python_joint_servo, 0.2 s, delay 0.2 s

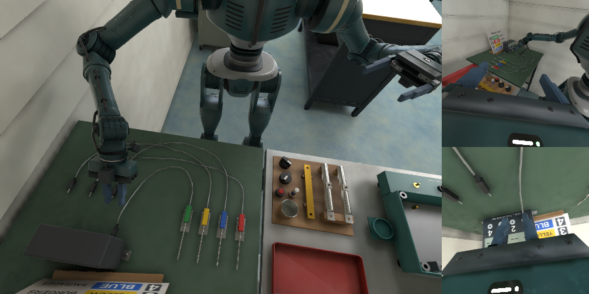R joints 39 55 -48 93 38 -56 42, 583 -363 71, 63 -7 -77, 10 100 -1, 28. L joints -23 44 54 120 132 -86 120, 304 332 319, 40 -90 -18, -92 -38 -12, 110. Torso joints 478. Base. Camera 747 -88 675, -52 2 -86, -5 100 6
right.servo_j([0.673, 0.960, -0.843, 1.624, 0.658, -0.982, 0.732])
right.gripper.move(0.028)
left.servo_j([-0.399, 0.762, 0.934, 2.096, 2.302, -1.499, 2.097])
left.gripper.move(0.110)
torso.move(0.478)
base.move(0.000, 0.000, 0.000)

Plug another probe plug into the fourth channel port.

right.servo_j([0.529, 1.138, -0.809, 1.782, 0.678, -0.910, 0.806])
